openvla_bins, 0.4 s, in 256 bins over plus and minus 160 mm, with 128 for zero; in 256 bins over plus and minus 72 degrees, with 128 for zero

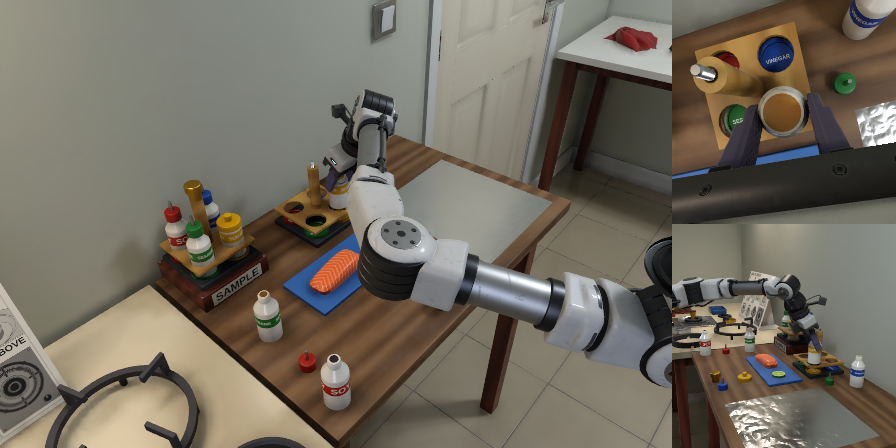R 5 -94 1132, -28 50 82, 72 -45 53, 43. Base. Camera 735, -5 -79 -62

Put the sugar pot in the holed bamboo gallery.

128 134 132 128 128 128 82 128 128 128
